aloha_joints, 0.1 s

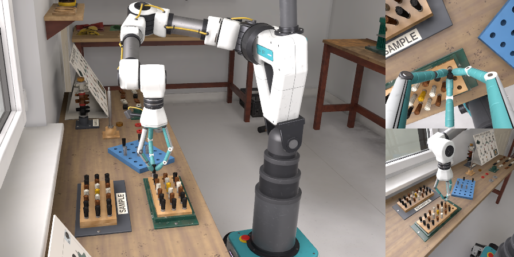R joints 109 24 -113 107 -85 69 49, 450 1 71, 0 0 -100, -86 -52 0, 8, tips 0 -10 198, 10 6 198, -8 4 199. Torso joints 243. Base. Camera 690 1234 700, -26 -89 -37, -96 27 2
[1.906, 0.414, -1.980, 1.860, -1.492, 1.212, 0.854, 0.04, 0.000, -0.010, 0.198, 0.010, 0.006, 0.198, -0.008, 0.004, 0.199, 0.243, 0.000, 0.000, 0.000]

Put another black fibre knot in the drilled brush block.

[1.889, 0.408, -1.989, 1.854, -1.510, 1.200, 0.859, 0.00, 0.000, 0.001, 0.194, -0.006, -0.004, 0.192, 0.008, -0.004, 0.192, 0.243, 0.000, 0.000, 0.000]
